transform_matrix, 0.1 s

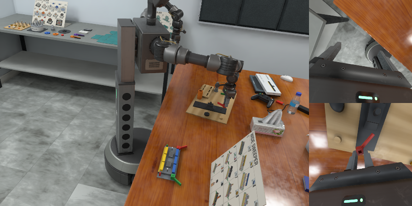R 529 -332 79, 0 0 -100, 17 99 0, 19. L 401 477 192, 0 0 -100, 0 -100 0, 110. Base. Camera -354 -1651 975, 23 82 -53, 97 -23 7
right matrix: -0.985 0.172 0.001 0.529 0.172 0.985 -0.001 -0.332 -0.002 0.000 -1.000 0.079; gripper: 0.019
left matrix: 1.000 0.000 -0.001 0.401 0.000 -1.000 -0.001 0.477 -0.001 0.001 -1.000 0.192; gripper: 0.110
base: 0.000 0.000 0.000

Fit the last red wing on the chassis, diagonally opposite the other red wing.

right matrix: -0.994 0.112 0.001 0.488 0.112 0.994 -0.001 -0.370 -0.001 0.000 -1.000 0.083; gripper: 0.000
left matrix: 1.000 0.000 0.000 0.401 0.000 -1.000 0.000 0.477 0.000 0.000 -1.000 0.192
